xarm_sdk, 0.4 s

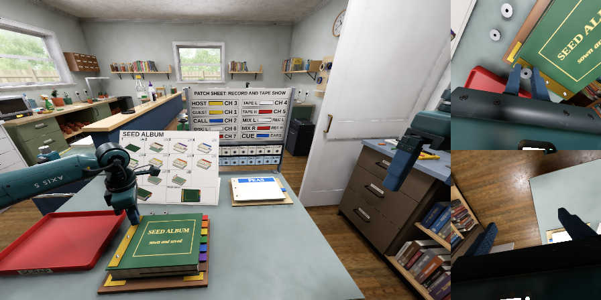R 330 -366 305, 0 0 -100, 0 100 0, 110. L 473 254 85, 1 -1 -100, -92 -39 0, 19. Base. Camera 121 -4 473, 90 -4 -43, -4 -100 0
right.set_servo_cartesian([329.7, -365.9, 304.5, -180.0, 0.0, 179.9])
right.set_gripper_position(850)
left.set_servo_cartesian([473.3, 254.0, 85.4, -179.8, -0.7, -66.9])
left.set_gripper_position(145)
base.move(0.0, 0.0, 0.0)

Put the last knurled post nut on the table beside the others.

right.set_servo_cartesian([329.7, -365.9, 304.4, -180.0, 0.0, 179.9])
left.set_servo_cartesian([473.3, 253.9, 88.9, -179.8, -0.7, -59.9])
left.set_gripper_position(109)
